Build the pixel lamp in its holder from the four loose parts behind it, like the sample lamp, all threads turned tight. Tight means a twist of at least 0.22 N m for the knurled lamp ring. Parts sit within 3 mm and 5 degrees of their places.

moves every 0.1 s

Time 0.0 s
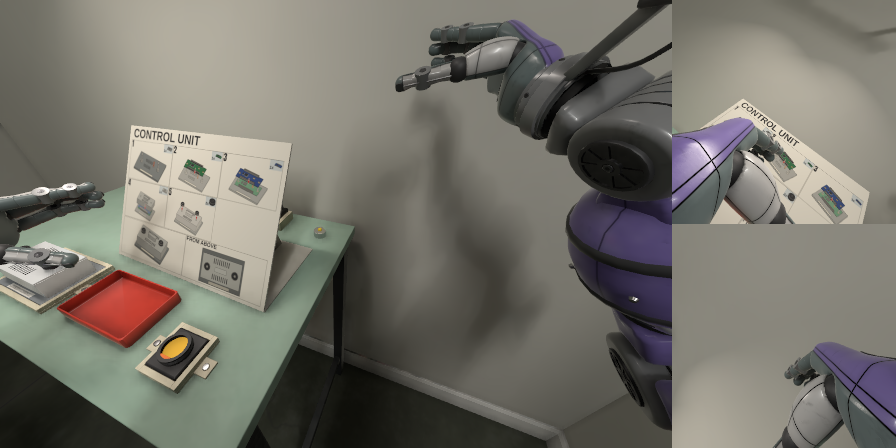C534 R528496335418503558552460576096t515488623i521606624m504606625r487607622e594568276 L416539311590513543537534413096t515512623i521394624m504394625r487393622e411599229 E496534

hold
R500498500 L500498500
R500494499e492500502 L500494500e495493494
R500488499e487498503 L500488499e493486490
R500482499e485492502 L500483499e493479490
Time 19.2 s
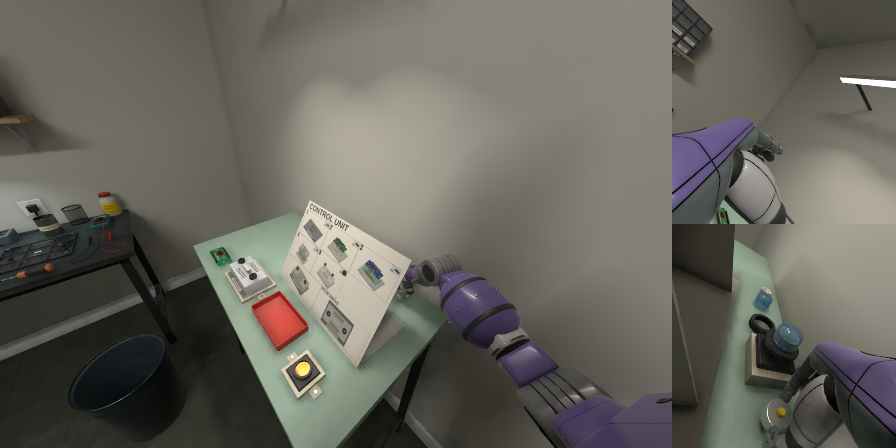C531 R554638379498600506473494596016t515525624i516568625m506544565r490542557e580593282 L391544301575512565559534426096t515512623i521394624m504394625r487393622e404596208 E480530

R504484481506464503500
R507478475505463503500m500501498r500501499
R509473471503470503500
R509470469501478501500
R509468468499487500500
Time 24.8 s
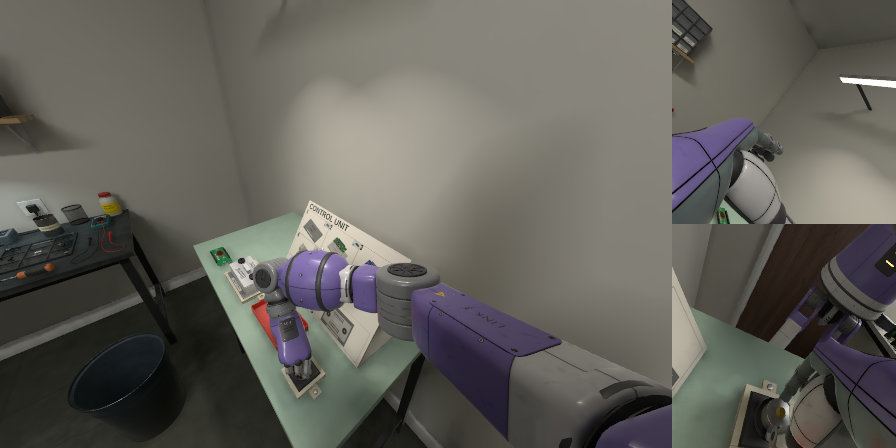C531 R480635321500600500540500408016t515525624i516568625m506545562r490543556e527568310 L391544301575513565559534426096t515512623i521394624m504394625r487393622e404596208 E480530

R500502500
hold
hold
R500501500500501500500t502510498i501490498
R500501500500502500500t500501500i500499500
R500500500500501500500t500499500i500501500
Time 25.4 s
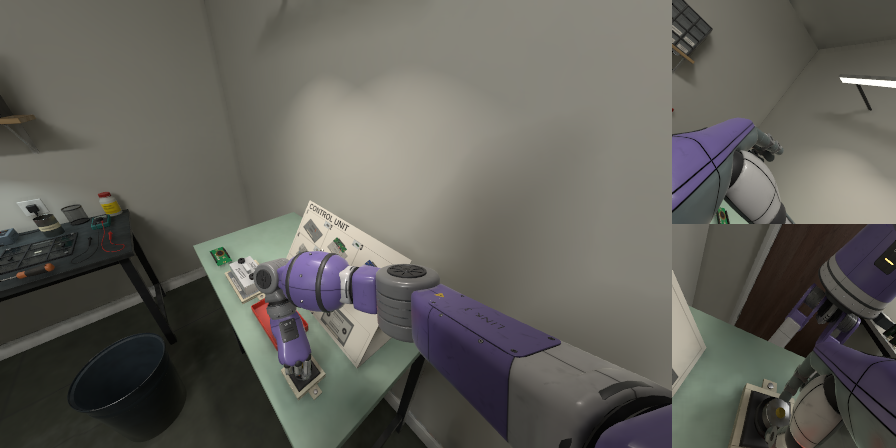C531 R480635321500600500539500408018t515523624i516568626m506545562r490543556e527568310 L391544301575513565559534426096t515512623i521394624m504394625r487393622e404596208 E480530

R500499500500499500500t500499500i500502500
R500496500t500499500i500502500
R500492500t500498500i500502500
R500488500t500492500i500508500m500499504r500499504
R500484500500501500500t500488500i500512500m500498507r500498506
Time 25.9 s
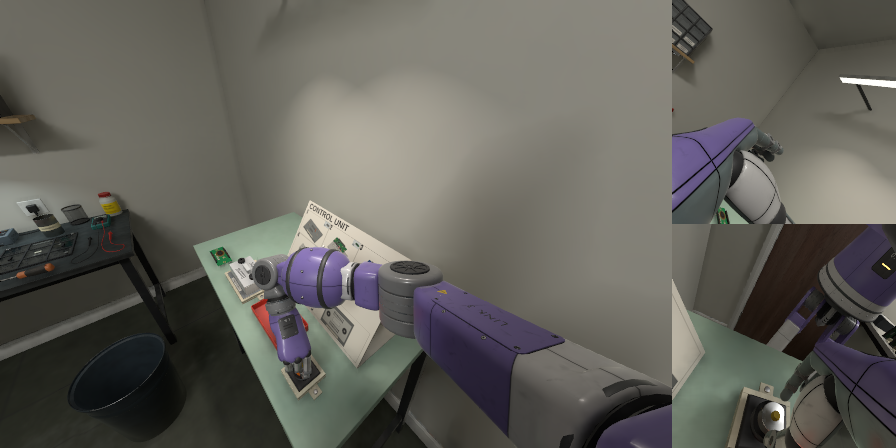C531 R480632321500600500540500408026t515518624i516575626m506544564r490542558e528567310 L391544301575512565559534426096t515512623i521394624m504394625r487393622e404596208 E480530

R499477499501507503500m500499509r500497507
R497471497503515506500m500499507r500499505e529490510
R495472496507529510500i499502500m500500505r500500504e546494509
R492479494509541514500r500500503e556501503
R491488495509547515500e557507496
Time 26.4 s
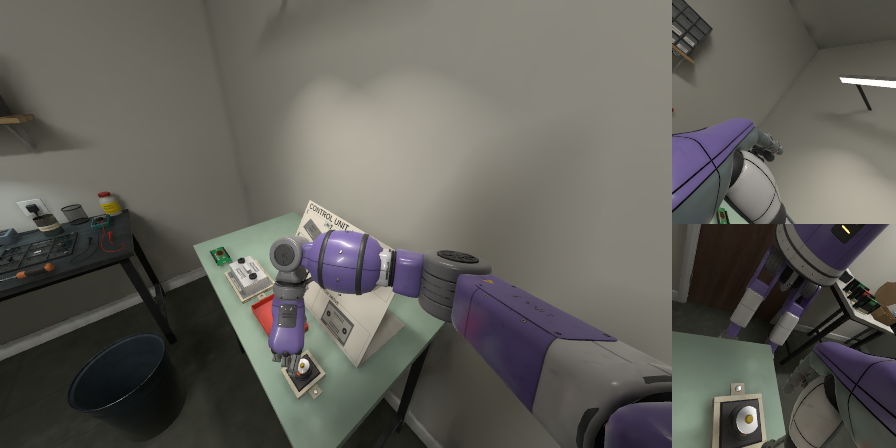C531 R477619320488598515493514401038t515510624i515583626m506543573r490540566e546564314 L391543301575512565559534426096t515512623i521394624m504394625r487393622e404596208 E480530

R490492498507549515500e552509492
R490497502504548515500e546511489
R491498507502548518500
R492498515499546523500
R494496523498543528500
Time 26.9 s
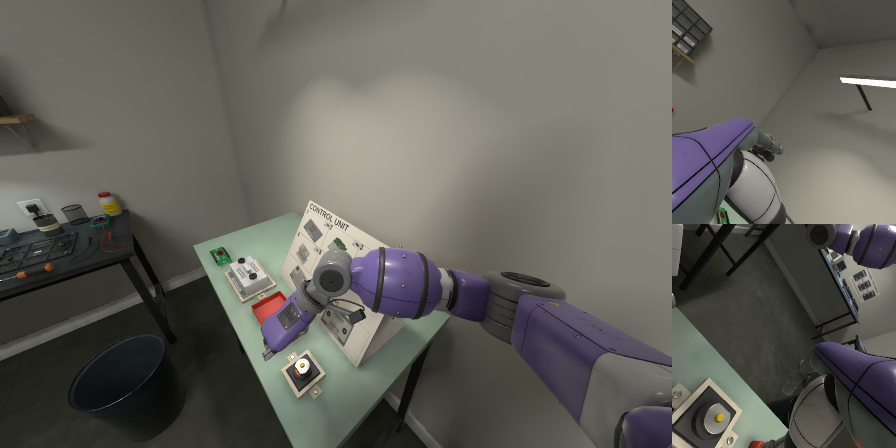C531 R472617325479592534419503442038t515510624i515583626m506543574r490540566e569570307 L391543301575512565559534426096t515512623i521394624m504394625r487393622e404596208 E480530

R496493532500539532500
R497489539503538534500
R498483540507536527500e508543464
R498477538508535518500e487551463
R499471539507538510500
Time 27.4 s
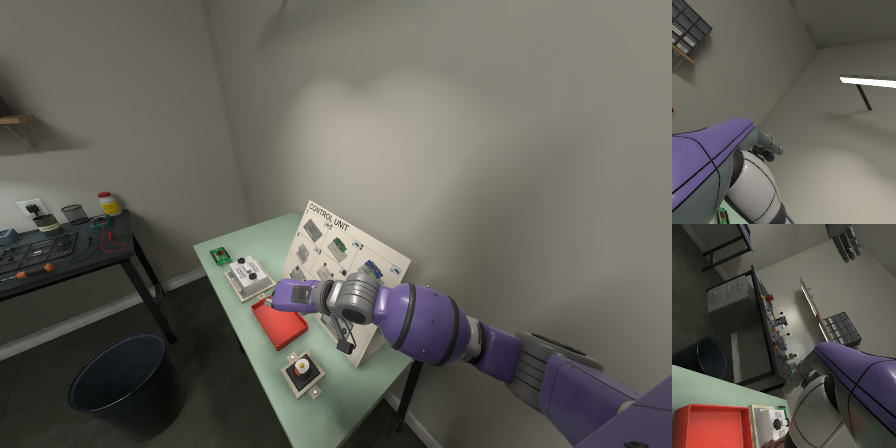C531 R470607344471575559407464499038t515510624i515583626m506543574r490540566e576587292 L391543301575513565559534426096t515512623i521394624m504394625r487393622e404596208 E480530

R502463543504544502500
R507456547498549496500
R513451548492549492500
R520450547487545491500
R528453545485537492500e449453541
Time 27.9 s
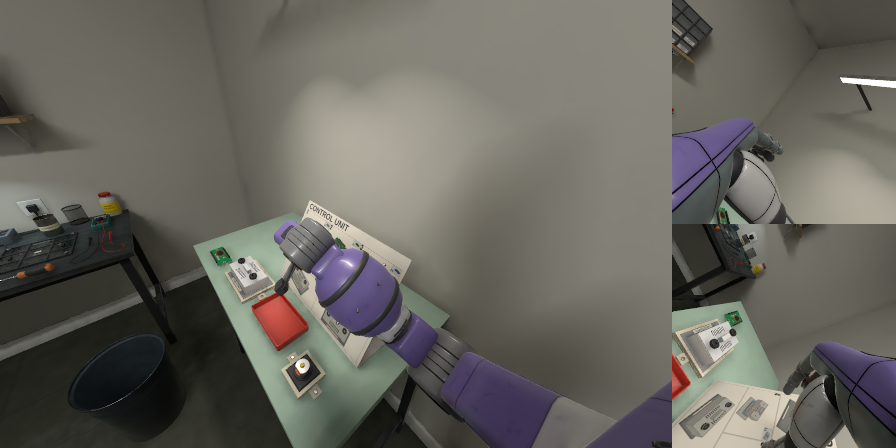C531 R479585368525582552432477569038t515510624i515583626m506543574r490540566e543592296 L391544301575512565559534426096t515512623i521394624m504394625r487393622e405596208 E480530

R536457543484529494500e474444542
R544460542483520496500e494443538
R548467539484511498500e505451528
R552469538486505499500e511456521
R553473536487501500500e513458517
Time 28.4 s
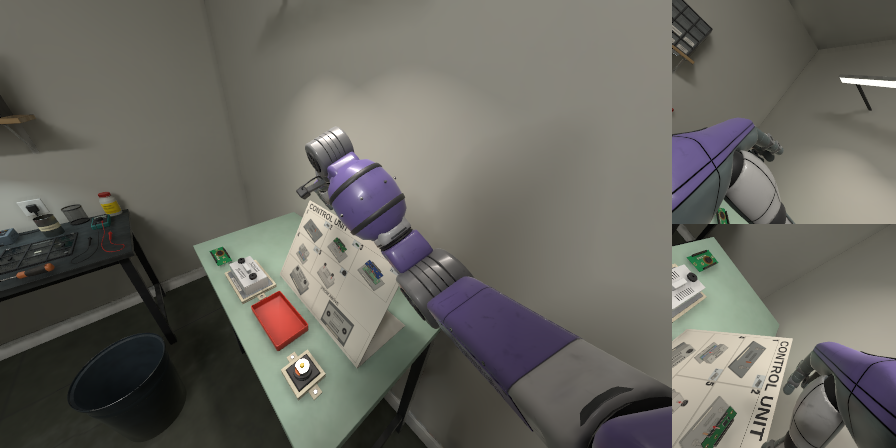C531 R504567387539590519451503587038t515510624i515583626m506543574r490540566e539565313 L391544301575513565559534427096t515512623i521394624m504394625r487393622e404596208 E480530

R554477534488498500500
R553479533489495500500
R544484526491494500500
R533489519494495500500
R519494511497496500500
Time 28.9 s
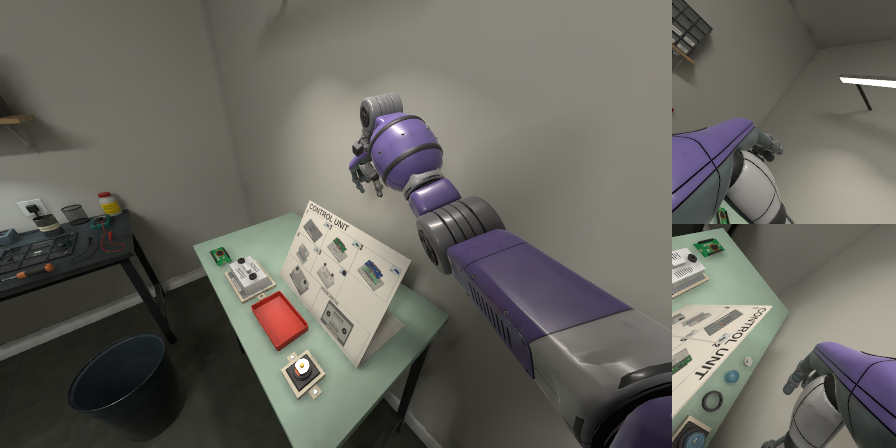C531 R526559400538592506445518581038t515510624i515583626m506543574r490540566e544544318 L391544301575513565559534426096t515512623i521394624m504394625r487393622e404596208 E480530

R510497506
R504498502
hold
R500500500
hold
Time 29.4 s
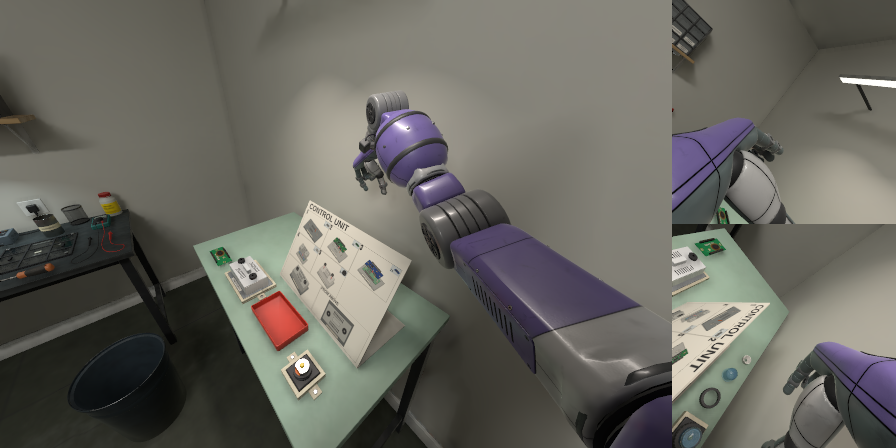C531 R528558401538592506444518581038t515510624i515583626m506543574r490540566e545542318 L391544301575512565559534426096t515512623i521394624m504394625r487393622e404596208 E480530

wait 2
B500499502
B500495506
B500491512
B500486518
B500482524
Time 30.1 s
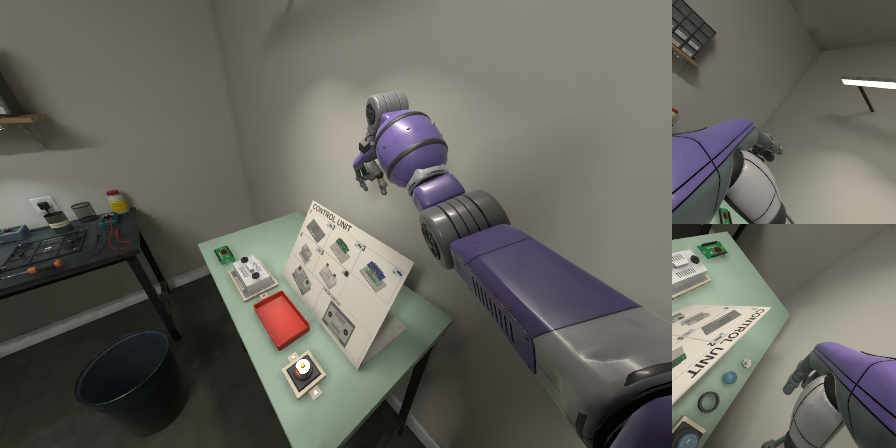C531 R528558401538592506444518581038t515510624i515583626m506543574r490540566e545542318 L391544301575512565559534426096t515512623i521394624m504394625r487393622e405596208 E480530

B500478528
B500475533
B500472537
B500469542
B500466545
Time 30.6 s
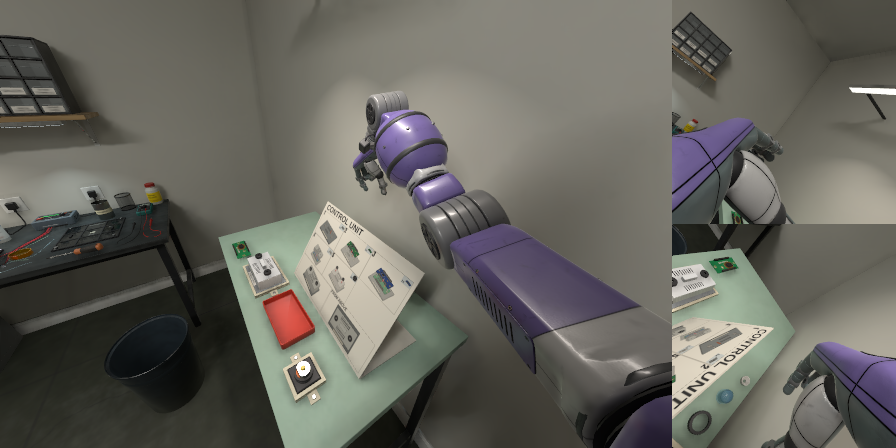C531 R528558401538592506444518581038t515510624i515583626m506543574r490540566e545542318 L391544301575512565559534426096t515512623i521394624m504394625r487393622e405596208 E480530

B500465547
B501463550
B501461552
B501460552
B500460552
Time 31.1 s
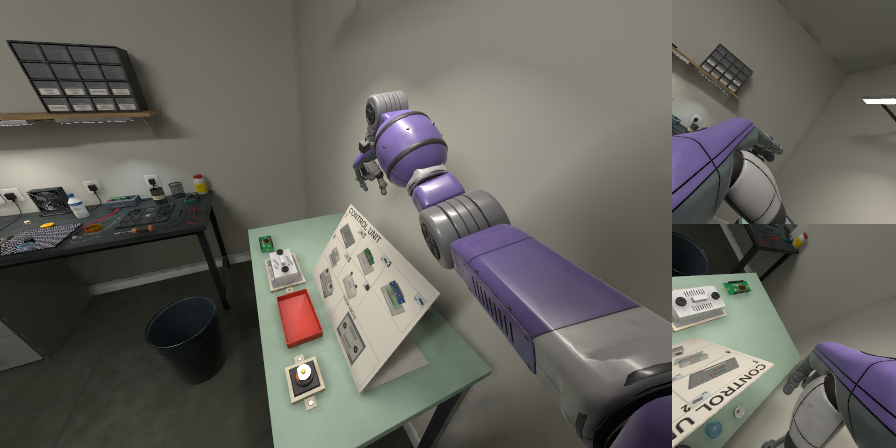C531 R528558401538592506444518581038t515510624i515583626m506543574r490540566e545542318 L391544301575512565559534426096t515512623i521394624m504394625r487393622e404596208 E480530

B501460553
B501461552
B501462551
B500464548
B500466546
